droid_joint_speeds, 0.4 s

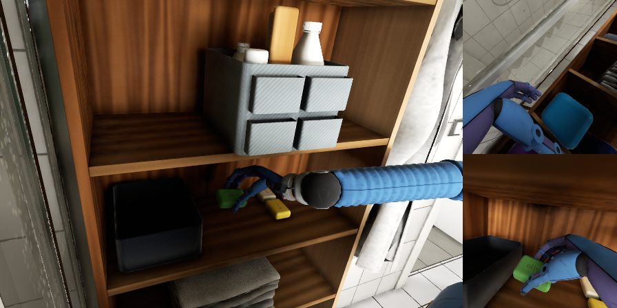R joints 142 45 -104 126 -129 49 -62, 683 9 1084, 33 63 -70, 92 -6 38, 54, tips 14 9 146, 23 78 142, 6 78 142, -10 79 137. L joints -31 8 -4 111 25 45 61, 357 249 422, 87 -46 15, -41 -87 -27, 116, tips 15 27 139, 23 -111 142, 6 -111 142, -11 -112 137. Torso joints 152. Camera 105 286 1512, 83 -37 -42, -37 -92 8

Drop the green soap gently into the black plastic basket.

[-0.04, -0.37, 0.14, -0.07, -0.47, 0.24, 0.31, 0.67, 0.000, 0.000, 0.000, 0.000, 0.000, 0.000, 0.000, 0.000, 0.000, 0.000, 0.000, 0.000, 0.00, 0.00, 0.00, 0.00, 0.00, 0.00, 0.00, 0.00, 0.000, 0.000, 0.000, 0.000, 0.000, 0.000, 0.000, 0.000, 0.000, 0.000, 0.000, 0.000, 0.000]
